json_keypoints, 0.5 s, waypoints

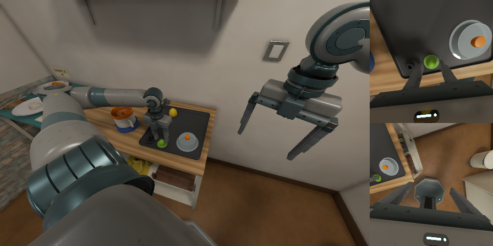R 440 30 291, 0 0 -100, 0 -100 0, 128. L 354 438 48, -1 0 -100, 34 -94 0, 54. Base. Camera 116 57 582, 54 48 -69, 66 -75 0
{"right": {"points": [440.7, 29.9, 411.2, 440.4, 103.6, 291.0, 440.4, -44.4, 291.3]}, "left": {"points": [354.7, 437.9, 168.5, 366.6, 403.3, 48.4, 341.4, 472.6, 48.5]}, "base": [0.0, 0.0, 0.000]}

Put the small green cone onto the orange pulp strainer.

{"right": {"points": [440.4, 29.7, 411.3, 440.2, 103.6, 291.2, 440.2, -44.4, 291.4]}, "left": {"points": [353.8, 437.7, 140.4, 365.9, 403.1, 20.3, 340.7, 472.5, 20.4]}, "base": [-0.3, 0.1, 0.000]}
